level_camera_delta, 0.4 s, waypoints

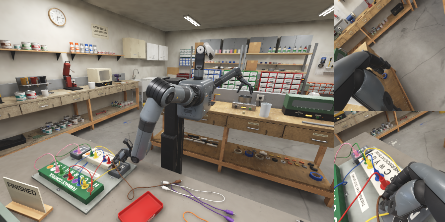R -289 556 720, -70 63 -32, -27 19 95, 0, tips 19 35 124, 24 52 124, 6 44 67, -13 41 59. L 759 279 1445, 0 100 0, -88 0 47, 96, tips 17 13 122, 29 -106 123, 6 -107 125, -18 -107 121. Base. Camera 634, 1 32 95, 100 -2 0

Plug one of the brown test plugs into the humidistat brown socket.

R499501499501500497500t498517495i499490496m500500496r500502497 L496497497500500499500 B500500500
